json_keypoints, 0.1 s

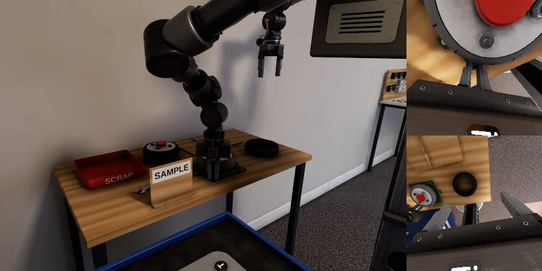R 440 -300 1170, 0 0 -100, -19 -98 0, 110. L 412 129 862, 0 0 -100, -86 -51 0, 12. Base. Camera -58 769 1255, 60 -74 -30, -78 -63 1
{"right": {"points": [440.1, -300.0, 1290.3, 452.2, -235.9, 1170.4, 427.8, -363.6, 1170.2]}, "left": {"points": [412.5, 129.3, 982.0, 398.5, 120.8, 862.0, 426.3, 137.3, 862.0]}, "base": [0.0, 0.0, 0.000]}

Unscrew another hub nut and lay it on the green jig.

{"right": {"points": [440.5, -300.1, 1290.1, 452.5, -236.1, 1170.2, 428.2, -363.8, 1170.0]}, "left": {"points": [412.9, 129.4, 981.8, 394.7, 118.3, 861.8, 431.0, 140.0, 861.7]}, "base": [0.1, 0.0, 0.000]}
